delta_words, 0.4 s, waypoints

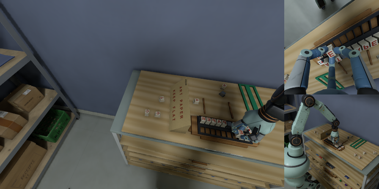R 428 549 227, -3 100 1, -29 -1 96, 19, tips 0 -19 146, 12 7 145, -16 10 146. Base. Camera 1489, 0 78 62, 100 0 0

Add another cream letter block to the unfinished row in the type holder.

R down 11 away 1 tipaway 0 close 15t500507497i495497497m509492495 B500500500
